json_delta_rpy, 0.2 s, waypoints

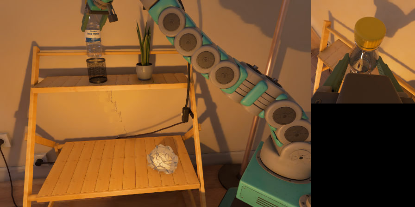R 810 213 585, 75 -13 -65, -18 -98 0, 60. Camera 78 704 632, 57 -71 -42, -78 -63 0

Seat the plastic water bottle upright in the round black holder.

{"arm": {"position": {"x": 0.3, "y": -0.1, "z": -17.5}, "rotation": {"roll": 0.0, "pitch": -0.1, "yaw": 0.0}, "grip": 0.62}}
